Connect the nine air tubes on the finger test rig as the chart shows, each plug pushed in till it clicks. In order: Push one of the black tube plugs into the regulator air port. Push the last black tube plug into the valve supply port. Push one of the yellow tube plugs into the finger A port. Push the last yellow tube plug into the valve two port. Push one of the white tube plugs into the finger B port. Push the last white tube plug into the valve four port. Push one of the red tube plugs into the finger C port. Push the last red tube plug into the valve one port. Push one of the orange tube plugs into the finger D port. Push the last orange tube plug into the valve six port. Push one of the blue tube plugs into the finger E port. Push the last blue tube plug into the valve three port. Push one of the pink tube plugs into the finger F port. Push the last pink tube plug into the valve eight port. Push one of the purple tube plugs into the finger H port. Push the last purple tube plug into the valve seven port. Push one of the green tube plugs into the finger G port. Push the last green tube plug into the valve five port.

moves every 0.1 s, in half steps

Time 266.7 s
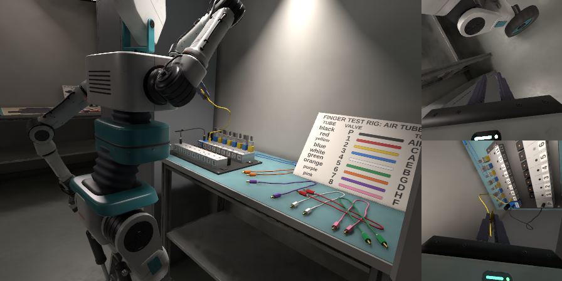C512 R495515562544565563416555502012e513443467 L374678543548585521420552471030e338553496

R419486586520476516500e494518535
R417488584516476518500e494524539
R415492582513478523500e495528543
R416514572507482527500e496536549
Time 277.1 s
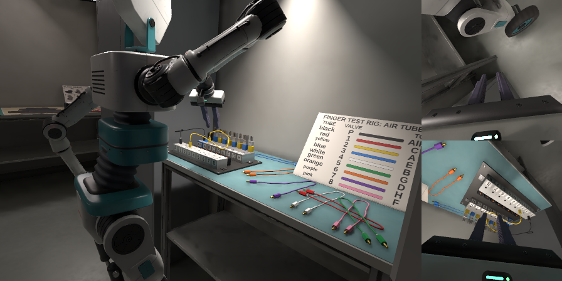C512 R508544519520580557405501533029e535458427 L387678551551585513416552484030e344553509

R575510413476516505500e502508413
R577510413478518504500e500516415
R575510413480518502505e499522418
R572510411482518502500e497530418
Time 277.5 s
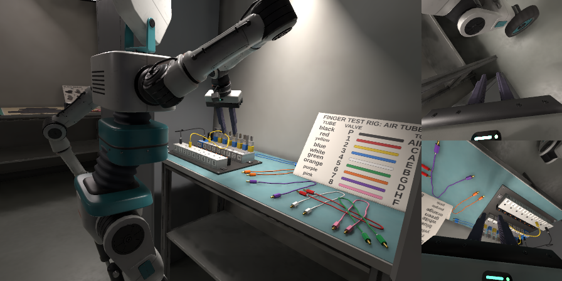C512 R526547498524589539411504545034e536462407 L387678551551585513416552484030e344553509

R572510411484518502500e501548417
R572512411486518504500e503570417
R570516411486518504505e499576420
R568518410489518505500e488574427
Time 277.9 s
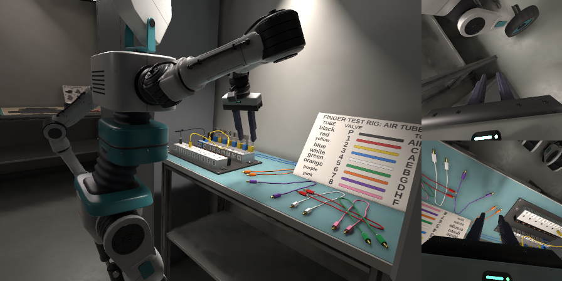C512 R541549479525593528417506555039e536476388 L387678551551585513416552484030e344553509

R568522410489518505500e480568432
R564524408487516508500e479568444
R562526408485514512504
R562526406485514514500
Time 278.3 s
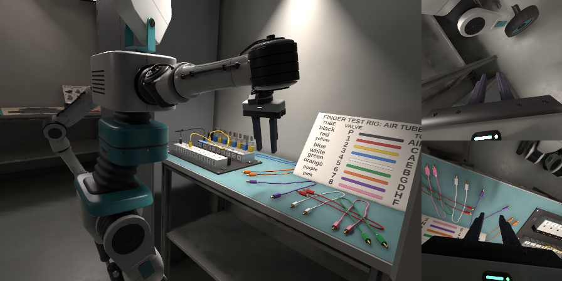C512 R555555459520597517423504564043e531491374 L387678551551585513416552484030e344553509

R560526407484512516503
R558526405482512518500
R556526405480512520500
R554526405478510523500
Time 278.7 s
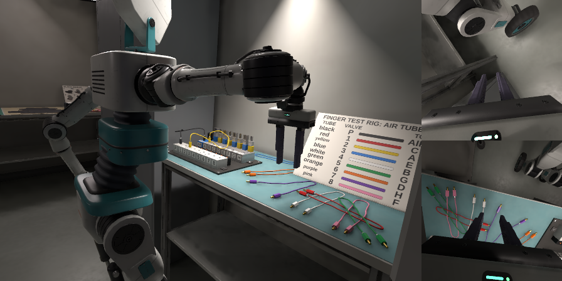C512 R567560438505600504428501570046e528497370 L387678551551585513416552484030e344553509

R550528408477508527503
R541536421475506527500
R529546438473504525500
R514558460471504526500
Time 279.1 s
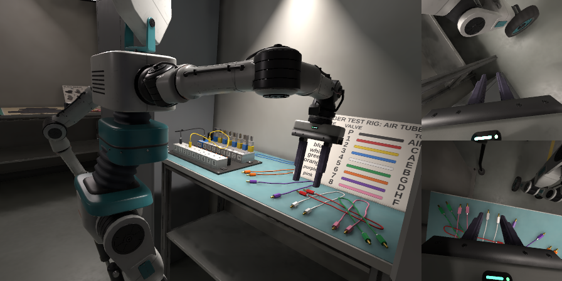C512 R575569423484598486431499573049e534494377 L387678551551585513416552484030e344553509

R503562477474502523500
R499540490483500514500
R500512498
hold
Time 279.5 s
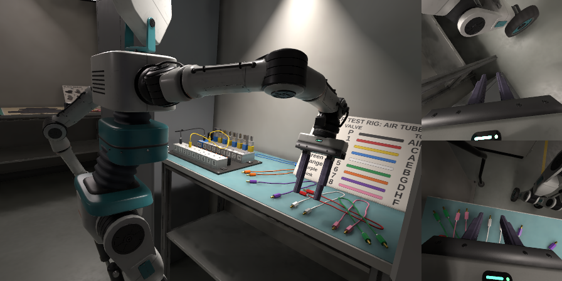C512 R575576421475594476432500573049e540494386 L387678551551585513416552484030e344553509

hold
hold
hold
hold
R509524505500500500474
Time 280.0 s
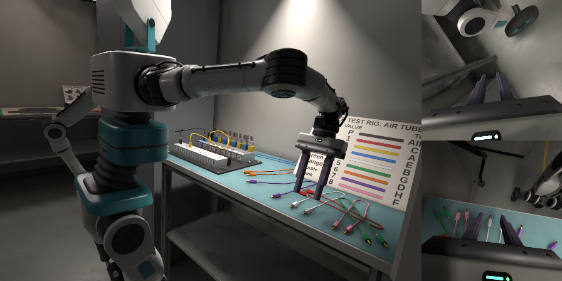C512 R575576421476594477432500573049e540494386 L387678551551585513416552484030e344553509

R517548508e514526520
R517552510
R513544509
R509534507
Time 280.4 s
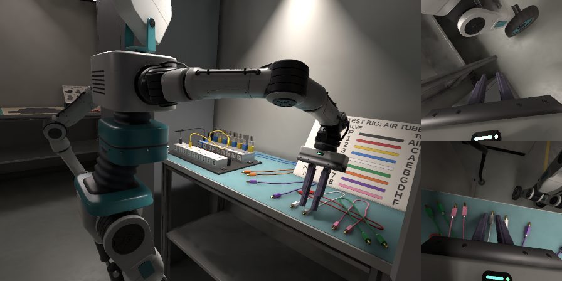C512 R579587423475594476432500573023e543498391 L387678551551585513416552484030e344553509

R504528504
R502516502
hold
hold
R500502500500500500477
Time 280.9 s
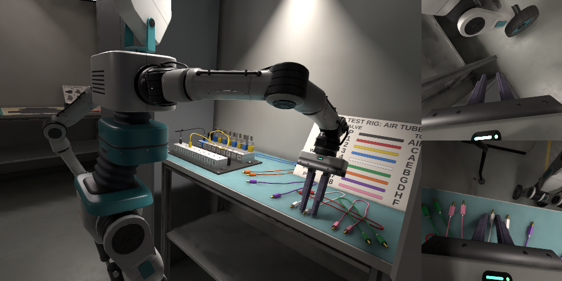C512 R579590424475594476432500573023e544500393 L387678551551585513416552484030e344553509

hold
hold
hold
hold
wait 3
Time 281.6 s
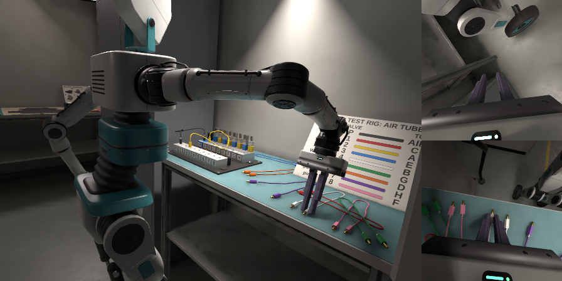C512 R579590424475594476431500573012e544500393 L387678551551585513416552484030e344553509

R502498498500486500500
R504494498500470500500
R502490500500466500500
R502488500500466500500
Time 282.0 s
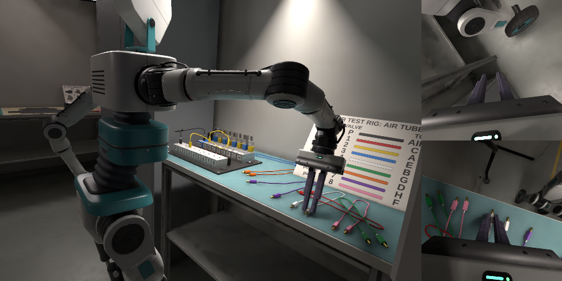C512 R579589424480594473420500560012e543499392 L387678551551585513416552484030e344553509

R504490498500466500500
R506492497500466500500
R506496499500466500500e498488498
R506502499500468500500
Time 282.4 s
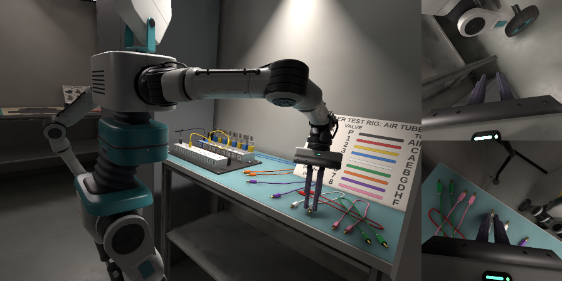C512 R580587423488594468407500537012e543498391 L387678551551585513416552484030e344553509

R506506499500468500500
R504510500500466500500
R504510500500466500500
R502510500500468500510
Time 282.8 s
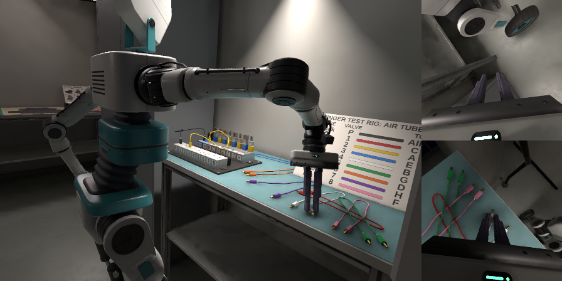C512 R582589423496594466401500512012e542498390 L387678551551585513416552484030e343553509

R500506500500482500504
R500502500500494500500
hold
hold
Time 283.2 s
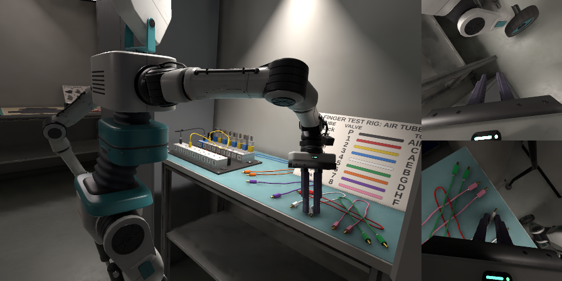C512 R582590423499594466400500503017e542498389 L387678551551585513416552484030e343553509

hold
R500500500498500500500
R500500500486500500500
R500498500476500501500
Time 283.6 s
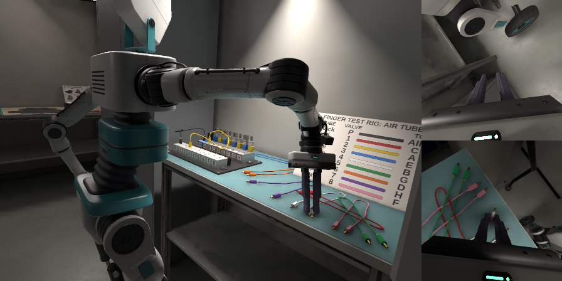C512 R582590423499592462400500503016e543498392 L387678551551585513416552484030e343553509

R500498504470500501500
R501498506470500501500
R501498506470500501500
R500496504470500501500
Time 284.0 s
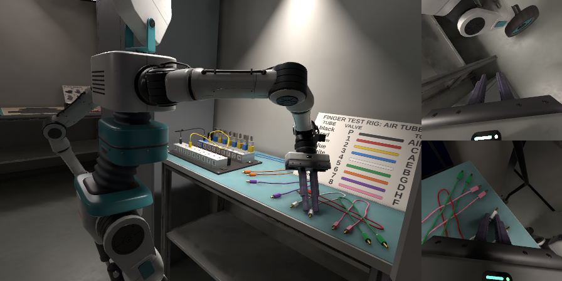C512 R582589424498581442400500503016e548499407 L387678551551585513416552484030e343553509

R500498502468500500500
R500502500472500499500
R500502500484500500500
hold
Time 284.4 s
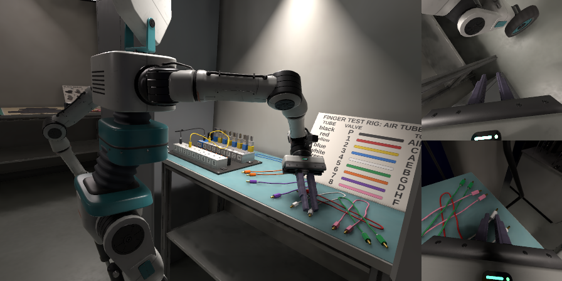C512 R582589424498568427400500503016e550503419 L387678551551585513416552484030e343553509

R500502500500500500500
R500502500500500500484
hold
hold
hold
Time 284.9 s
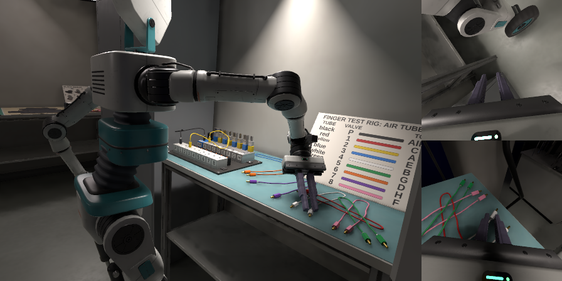C512 R582589424498568426400500503012e550503420 L387678551551585513416552484030e343553509

hold
hold
hold
hold
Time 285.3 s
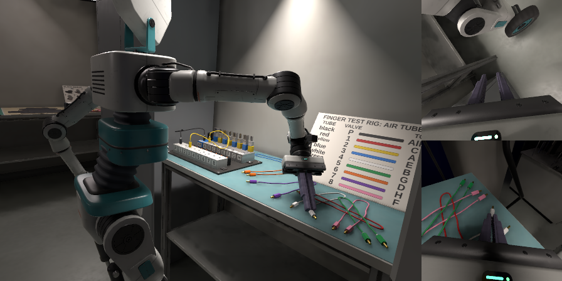C512 R582589425498568427400500503005e550503420 L387678551551585513416552484030e343553509

R500500498500500500515
R500498498500500500529
R500498500
hold
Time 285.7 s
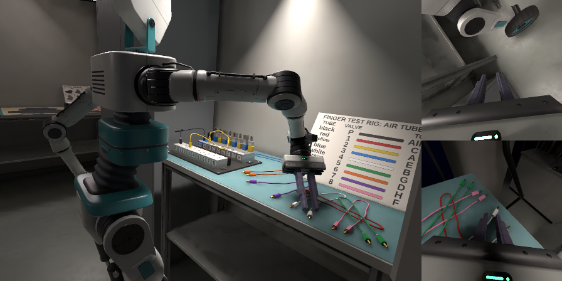C512 R582588425498568427400500503032e550503420 L387678551551585513416552484030e343553509

hold
R500498500
R500488498
R499476494
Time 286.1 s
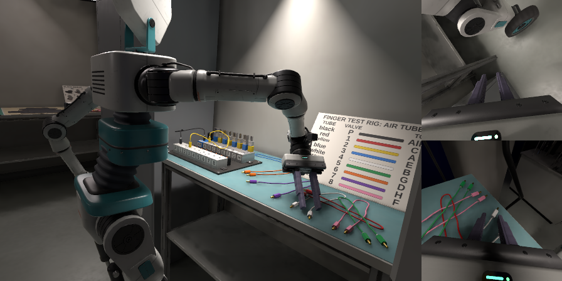C512 R582587424498568427400500503034e550502419 L387678551551585513416552484030e343553509

R498476486
R498482484
R501492488
hold
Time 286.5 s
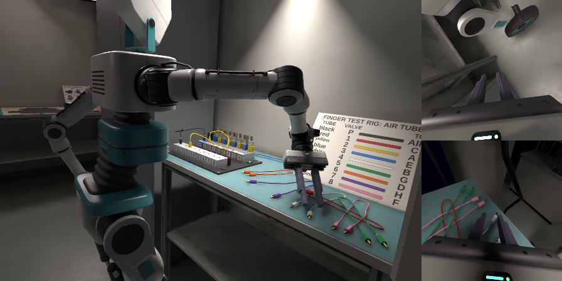C512 R582583421498568427400500503034e550500415 L387678551551585513416552484030e343553509

R500500500
hold
hold
R495502493506510499494
R492506485510518499500
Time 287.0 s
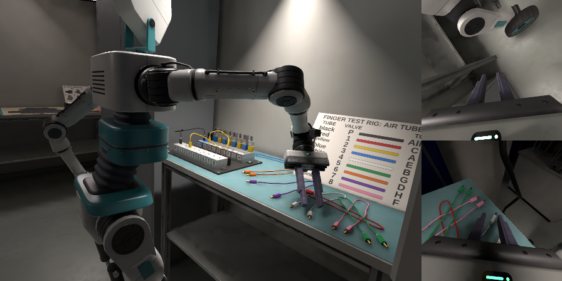C512 R581584420494570429400500508034e550500414 L387678551551585513416552484030e343553509

R494514485510518499500
R495520493508514499500
R498522498
R500520502
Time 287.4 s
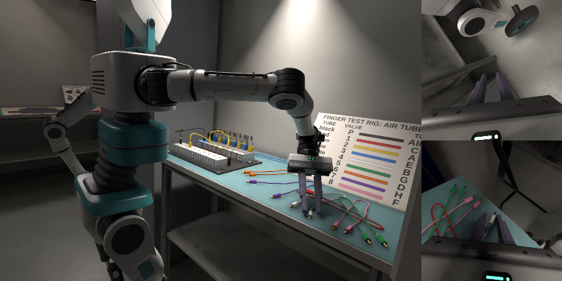C512 R580588419489573433401500516028e549501411 L387678551551585513416552484030e343553509

R500512502
R500504500500500500500
hold
R500502500500500500472
hold
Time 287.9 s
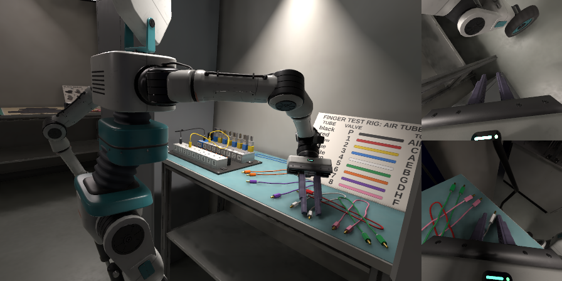C512 R580589419489573432401500516028e549502412 L387678551551585513416552484030e343553509

hold
hold
R502502498
hold
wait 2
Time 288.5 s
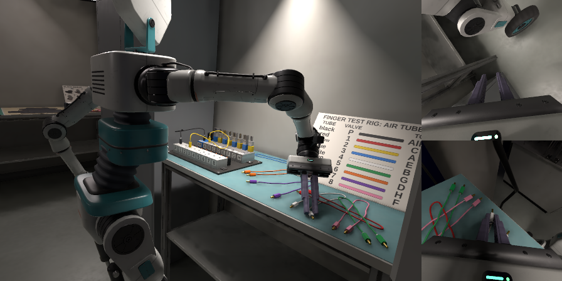C512 R580589419489573433401500516012e549502412 L387678551551585513416552484030e343553509

R502474502516504496500
R503446506529508491500
R499446510535510490500
R499462510533512490500
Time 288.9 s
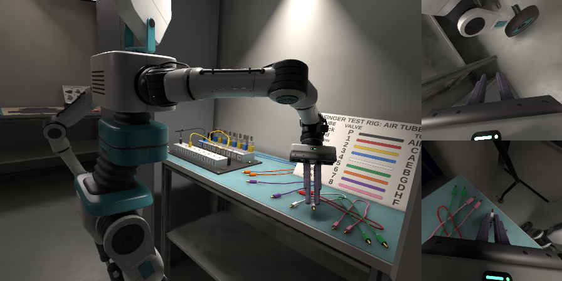C512 R580580420491585447402502521012e546497399 L387678551551585513416552484030e343553509

R501472510531514488500e473482439
R501472510531516488500e471490441
R501470512531516490500
R503470512531516490500
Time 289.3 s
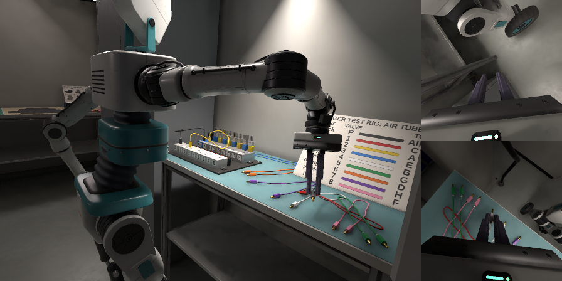C512 R581574423494595470406504533012e539495385 L387678551551585513416552484030e344553509

R501470512531516490500
R501468512533516490500
R503466510533514492500
R503466512534514494500
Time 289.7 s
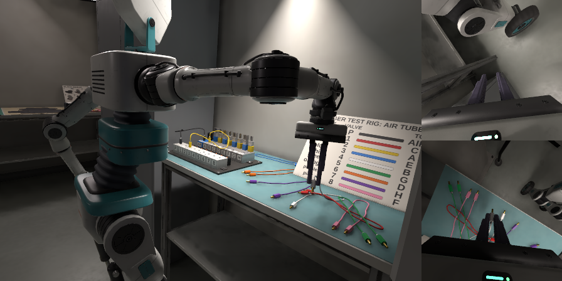C512 R581568425498600492410502544012e531498373 L387678551551585513416552484030e344553509

R502464514534514494500
R502462514533514492500
R501460512534514494500
R500458514534514494500
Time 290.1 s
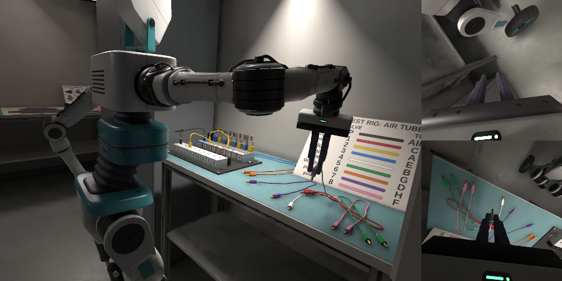C512 R581558428504598521416492554012e523502365 L387678551551585513416552484030e344553509

R498452516536514494500
R496448517536512496500
R496442519534512496500
R494432521534512496500e472528485
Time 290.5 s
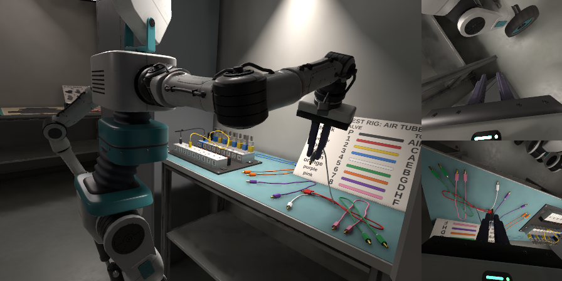C512 R581547432512588545421480558012e515507359 L387678551551585513416552484030e344553509

R492420521534514496500
R491408523534516496500
R487400526528518499500
R485394526524518501500
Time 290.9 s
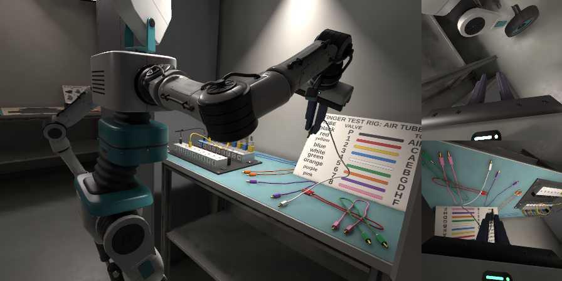C512 R579527437521575563428468562012e510511356 L387678551551585513416552484030e344553509

R485392526517518504500
R485394524511520505500
R484396522507520507500
R482398520505522511500
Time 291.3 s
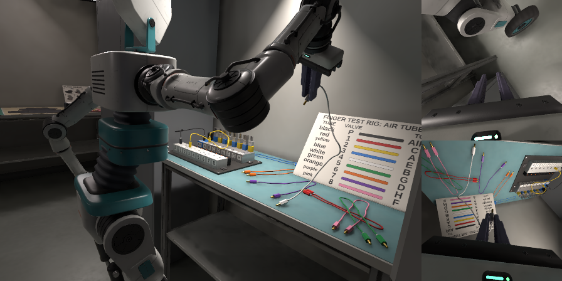C512 R575503442528570566440459569012e515506359 L387678551551585513416552484030e344553509

R484396518508524515500
R486394516512524515500
R489394513516524516500
R491392511522524516500e521450526
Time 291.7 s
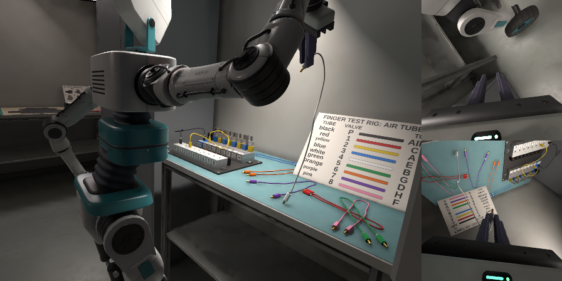C512 R572479445532568566459447574012e524495366 L387678551551585513416552484030e344553509

R493392511524522515500e513448523
R495402509522520516500
R499442506515512508500
R500480502506504501500
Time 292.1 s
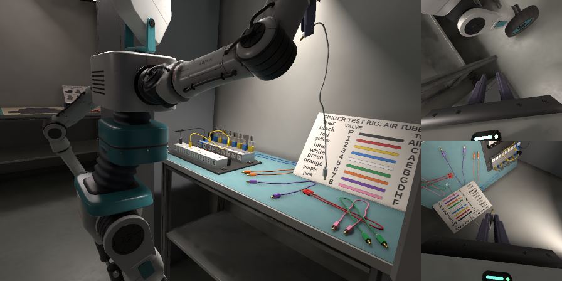C512 R570460447535561571475433570012e526485371 L387678551551585513416552484030e344553509

hold
hold
hold
hold
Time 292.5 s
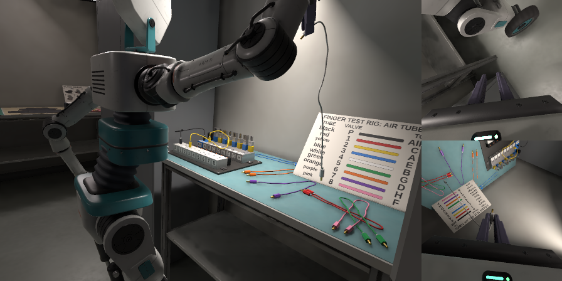C512 R571459447535561571475432569012e526485371 L387678551551585513416552484030e344553509

R502502500
R502502502
hold
hold
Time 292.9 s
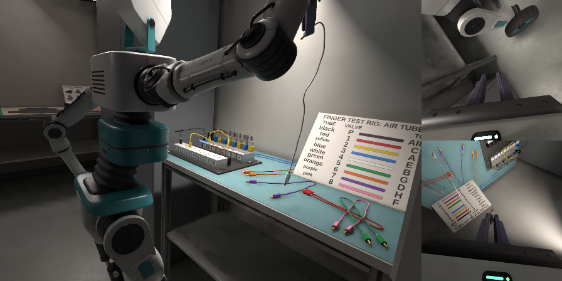C512 R571460448535561571475432569012e526485371 L387678551551585513416552484030e344553509

hold
hold
hold
hold
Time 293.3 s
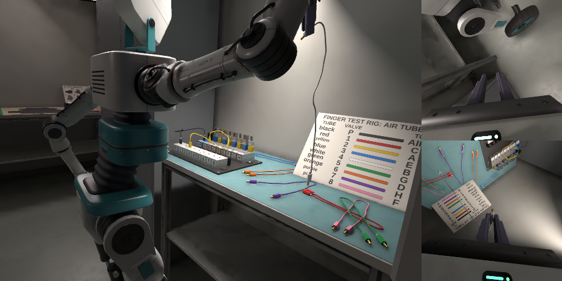C512 R571460448535561571475432569012e526485371 L387678551551585513416552484030e344553509

hold
hold
hold
hold
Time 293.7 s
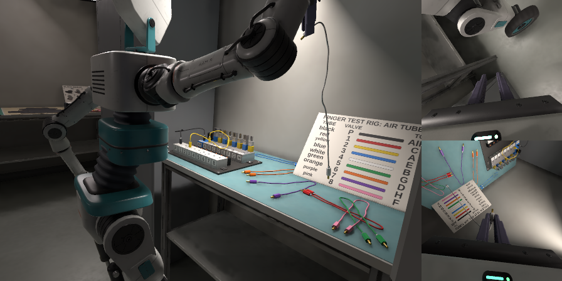C512 R571460448535561571475432569012e526485371 L387678551551585513416552484030e344553509

hold
hold
hold
hold
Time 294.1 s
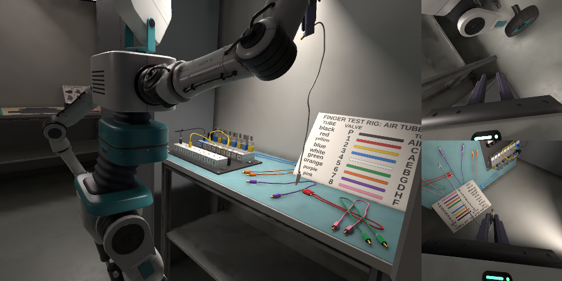C512 R571460448535561571475432569012e526485371 L387678551551585513416552484030e344553509

hold
hold
hold
hold
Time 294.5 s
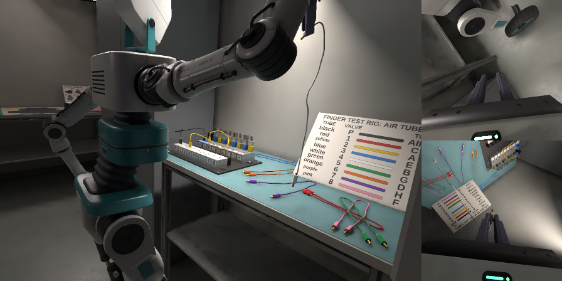C512 R571460448535561571475432569012e526485371 L387678551551585513416552484030e344553509

hold
hold
hold
hold
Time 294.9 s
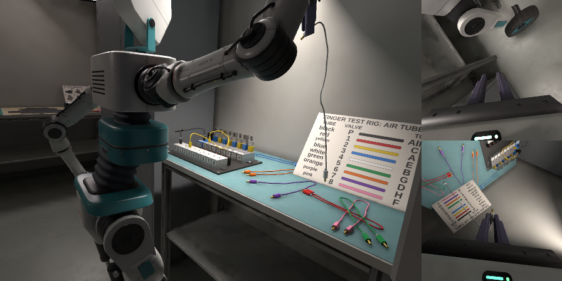C512 R571460448535561571475432569012e526485371 L387678551551585513416552484030e344553509

hold
hold
hold
hold
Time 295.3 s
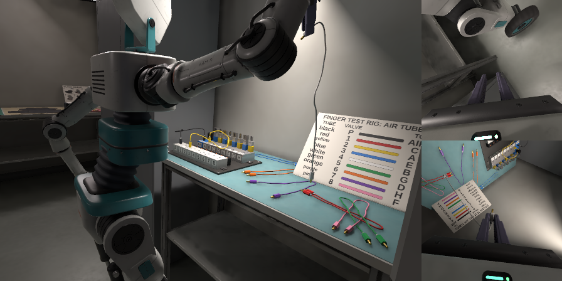C512 R571460448535561571475432569012e526485371 L387678551551585513416552484030e344553509

hold
hold
hold
hold
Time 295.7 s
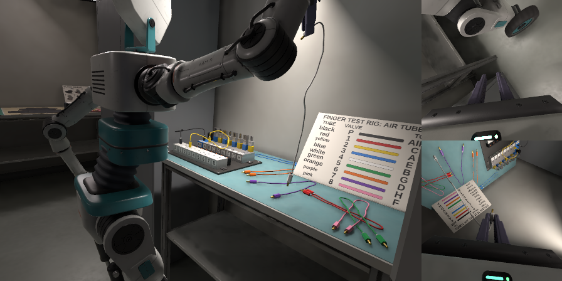C512 R571460448535561571475432569012e526485371 L387678551551585513416552484030e344553509

hold
hold
hold
hold
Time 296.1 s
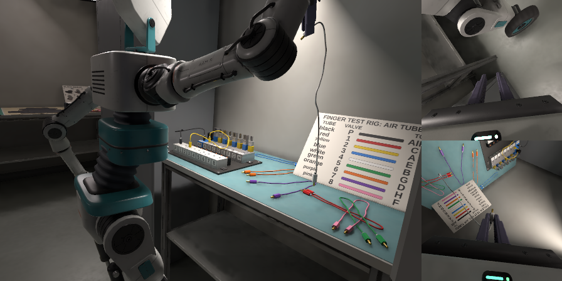C512 R571460448535561571475432569012e526485371 L387678551551585513416552484030e344553509

hold
hold
hold
hold
